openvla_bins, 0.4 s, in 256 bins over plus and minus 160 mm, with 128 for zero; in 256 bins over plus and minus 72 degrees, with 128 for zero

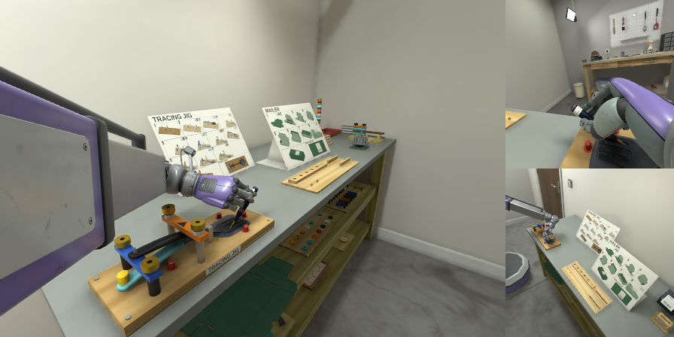R -12 72 625, 67 41 63, 71 -8 -70, 11, tips 14 32 122, 23 59 122, 6 56 123, -8 28 64, -17 31 56. Base. Camera 358, -1 -95 -32

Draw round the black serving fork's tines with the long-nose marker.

132 129 125 128 128 128 1 128 128 128 128 128 128 128 128 128 128 128 128 128 128 128 128 128 128
